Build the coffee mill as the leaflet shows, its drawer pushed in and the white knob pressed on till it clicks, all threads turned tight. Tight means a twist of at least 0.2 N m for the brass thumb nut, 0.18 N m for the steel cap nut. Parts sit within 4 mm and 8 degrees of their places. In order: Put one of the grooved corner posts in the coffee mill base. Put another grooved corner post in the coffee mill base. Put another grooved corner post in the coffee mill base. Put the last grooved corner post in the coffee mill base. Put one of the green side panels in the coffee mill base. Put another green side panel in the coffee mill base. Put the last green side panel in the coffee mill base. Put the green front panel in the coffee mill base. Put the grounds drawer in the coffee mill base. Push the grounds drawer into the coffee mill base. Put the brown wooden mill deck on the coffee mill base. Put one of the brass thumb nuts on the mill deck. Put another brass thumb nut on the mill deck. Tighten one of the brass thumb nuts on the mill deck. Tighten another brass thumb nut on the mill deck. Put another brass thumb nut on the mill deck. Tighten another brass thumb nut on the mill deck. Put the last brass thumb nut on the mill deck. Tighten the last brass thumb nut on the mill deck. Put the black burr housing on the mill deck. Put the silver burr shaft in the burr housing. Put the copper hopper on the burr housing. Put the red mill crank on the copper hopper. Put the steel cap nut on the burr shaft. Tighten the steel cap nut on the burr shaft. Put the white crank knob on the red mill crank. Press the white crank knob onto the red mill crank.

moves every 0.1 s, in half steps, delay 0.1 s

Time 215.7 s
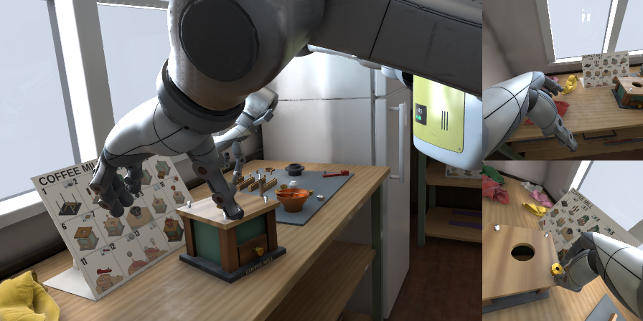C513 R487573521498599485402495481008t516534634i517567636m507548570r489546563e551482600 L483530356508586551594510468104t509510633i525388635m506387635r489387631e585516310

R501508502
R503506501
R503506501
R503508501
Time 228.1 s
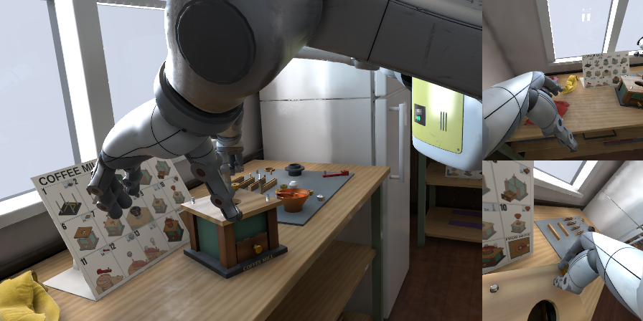C513 R487576521500600500500500600015t515527634i518569635m507547580r489544571e518485563 L483530356508586551594510468104t509510633i525388635m506387635r489387631e586516310

R508498504499394498500i498509498
R504498502500392500500i500497501
R500498500498390501500t500501500i501491502e548466557
R498498501498390501500
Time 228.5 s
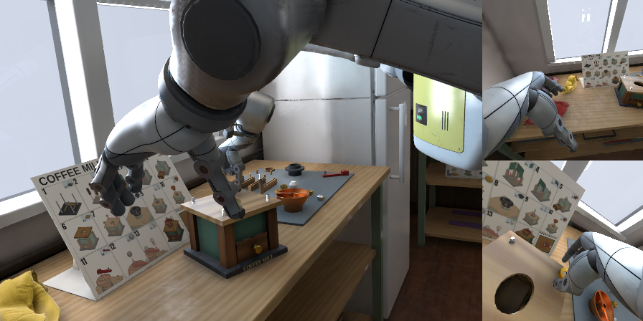C513 R489576521500600500430500571023t514525634i516582634m507547580r489544571e524479571 L483530356508586551594510468104t509510633i525388635m506387635r489387631e586516310

R501498502500390500500
R505498504498392501500e568478565
R503498505498402501500
R502498506498414501500
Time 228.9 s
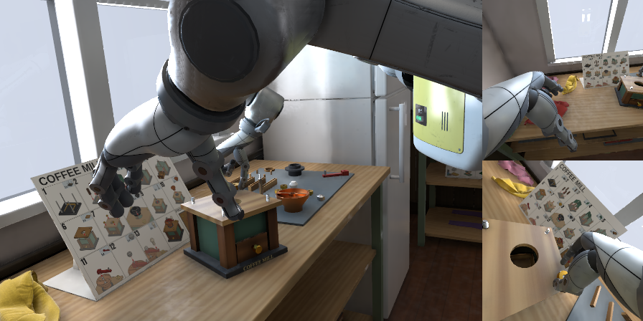C513 R489576521500600501400500499021t514524634i517576635m507547580r489544571e537473585 L483530356508586551594510468104t509510633i525388635m506387635r489387631e585516310

R499498506497430499500t500503500
R496498505497442499500
R496500505497452499500t501505500
R497498502497462499500t501507500
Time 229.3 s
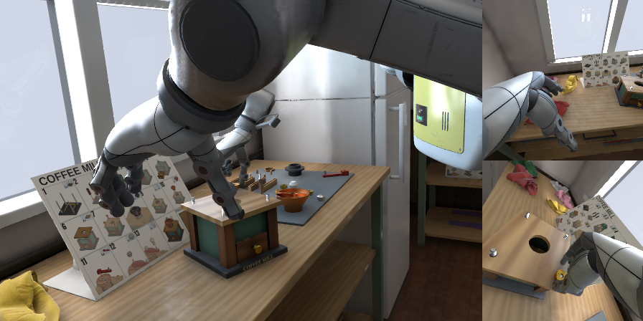C513 R489576521501600501413501451024t514522635i517576635m507547580r489544571e543467588 L483530356508586551594510468104t509510633i525388635m506387635r489387631e585516310

R496498501497474502500t501508499
R495496503498484504500t501508499
R499498503498486501500t502510498e471452431
R496498501500484500500t502511498
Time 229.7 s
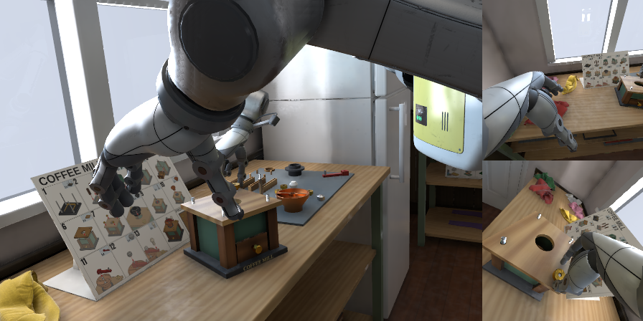C513 R489576522499600500423500436023t514522635i517576635m507547580r489544571e540457579 L483530356508586551594510468104t509510633i525388635m506387635r489387631e585516310

R494496499500478500500
R494496499500480500500t502511498
Rt502512498
Rt502513498
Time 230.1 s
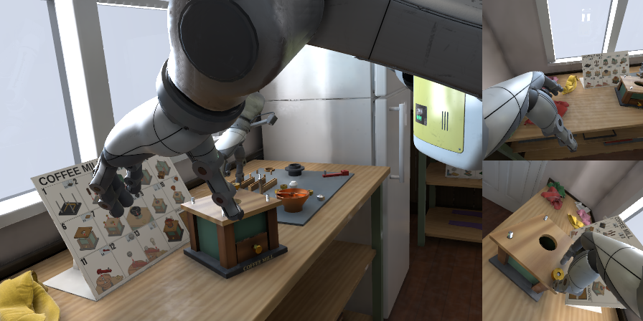C513 R489576522500600499433499425023t514522635i517576635m507547580r489544571e536451570 L483530356508586551594510468104t509510633i525388635m506387635r489387631e585516310

Rt502513498
R498496497500500500500t502514498
hold
hold
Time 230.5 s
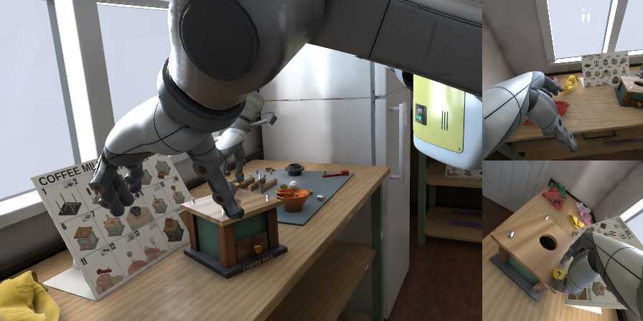C513 R489576522500600500434500425022t514523635i517576635m507547580r489544571e536451569 L483530356508586550594510468104t509510633i525388635m506387635r489387631e585516310

Rt503515497
Rt501506499i499498500
Rt501504499i500496500
Rt501503499i500496500
Rt501504499i500496500
Rt501503499i500496500
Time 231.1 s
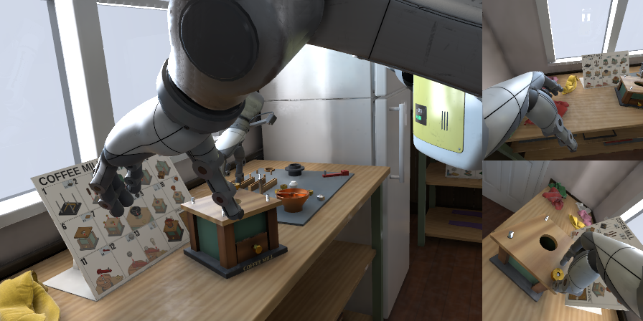C513 R489576522500600500434500425023t514521635i517573635m507547580r489544571e536451569 L483530356508586551594510468104t509510633i525388635m506387635r489387631e585516310

R500498500i500496500
Rt500503500i500496500
Rt500502500i500496500
Ri500495500
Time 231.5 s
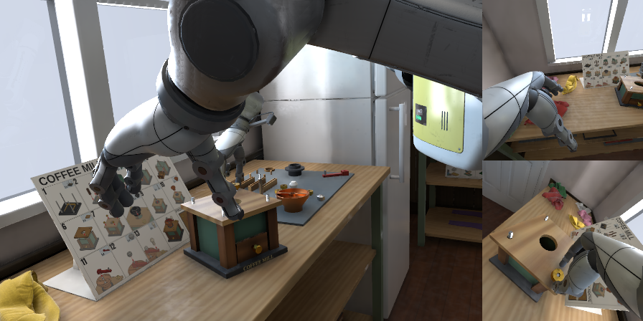C513 R489576522500600500434500425021t514520634i517568635m507547580r489544571e536451569 L483530356508586551594510468104t509510633i525388635m506387635r489387631e585516310

Ri500495500
Ri500495500
Ri501495500
Ri501495500
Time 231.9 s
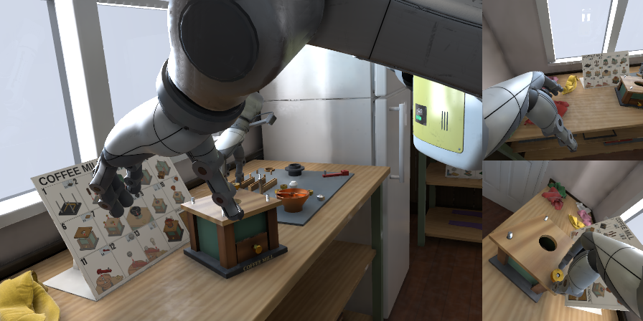C513 R489576521500600500434500425019t513519635i517563636m507547580r489544571e536451569 L483530356508586551594510468104t509510633i525388635m506387635r489387631e585516310

Ri501495500
Rt501505500i500497500
Rt501510499i500495498m500500499r500500499
Rt501515498i501492496m500500496r500500497
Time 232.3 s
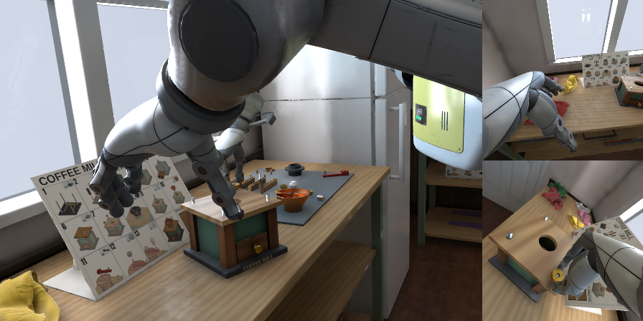C513 R489576521500600499434500425017t513519635i518558636m507547580r489544571e536451569 L483530356508586551594510468104t509510633i525388635m506387635r489387631e585516310

Rt502516497i502491496
R500498500500526500500t501516497i502490496m500500496r500500497
R498498497499572503500t501517496i502488495m500500497r500500497e519542562
R502498496500604500500t502518496m500500497r500500497e522580587
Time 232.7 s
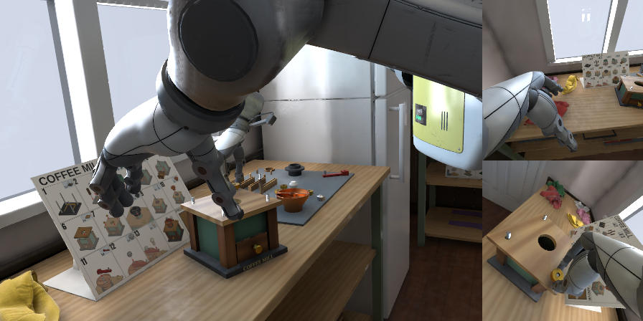C513 R488576522500600500428500430015t514521634i518557635m507547576r489544568e536451570 L483530356508586551594510468104t509510633i525388635m506387635r489387631e585516310

R508498497499616498500t502520497i501492497m500500497r500500497
R506498498500618500500t502520496i501493497m500500497r500501497
R503498493501618502500t502519497i502490496m500500497r500501497
R502498489501620502500t501517497m500500497r500501497
